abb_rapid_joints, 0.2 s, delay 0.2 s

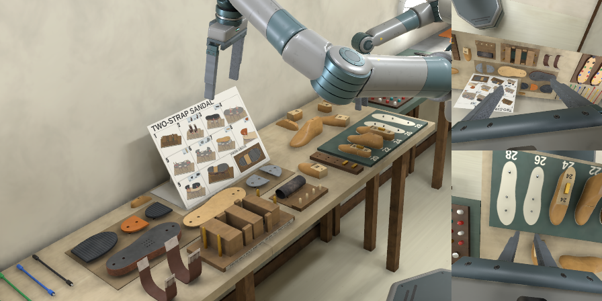R joints 74 70 -93 113 -102 75 -118, 490 -422 67, -1 1 -100, 29 96 1, 40. L joints 115 60 -84 82 -85 108 -157, 623 500 490, 20 0 -98, 0 100 0, 128. Torso joints 748. Base. Camera -21 1701 1001, 42 -78 -46, -89 -44 -8
T_ROB_R: MoveAbsJ [73.6,70.2,-93.3,113.5,-102.2,75.2,-118.2], vmax, fine, tool0;
T_ROB_R: g_MoveTo 39.5;
T_ROB_L: MoveAbsJ [115.3,60.0,-84.5,81.8,-85.4,108.0,-157.2], vmax, fine, tool0;
T_ROB_L: g_MoveTo 128.0;
Set_torso [748.5];
Set_base [0.0,0.0,0.0];

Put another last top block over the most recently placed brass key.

T_ROB_R: MoveAbsJ [76.1,65.7,-92.7,85.1,-94.6,73.9,-143.6], vmax, fine, tool0;
